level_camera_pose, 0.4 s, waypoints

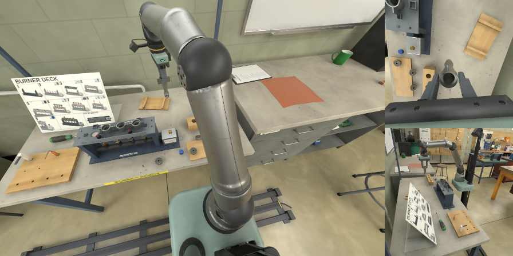R -137 347 560, 0 100 0, -42 0 91, 38. Base. Camera 635, 0 80 60, 100 0 0
R466587390500600500458500591038 B500500500

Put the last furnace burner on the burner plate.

R438577369500600499465500594028
